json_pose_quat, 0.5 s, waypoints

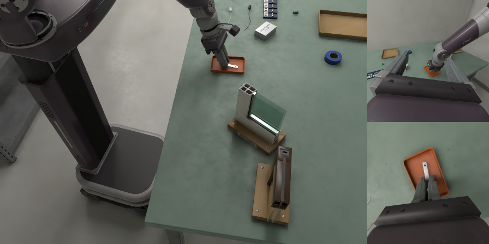R 462 176 22, 38 -1 -93, -5 -100 -1, 9. L 267 297 273, 94 -35 -7, -35 -92 -14, 94. Camera 608 -639 793, -21 55 -81, 95 30 -5
{"right": {"position": [0.462, 0.176, 0.022], "rotation": [0.001, 0.981, -0.027, 0.192], "gripper": 0.009}, "left": {"position": [0.267, 0.297, 0.273], "rotation": [0.072, 0.709, -0.180, 0.678], "gripper": 0.094}}

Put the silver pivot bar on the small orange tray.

{"right": {"position": [0.462, 0.177, 0.026], "gripper": 0.024}, "left": {"position": [0.267, 0.298, 0.273], "rotation": [0.072, 0.709, -0.181, 0.678]}}
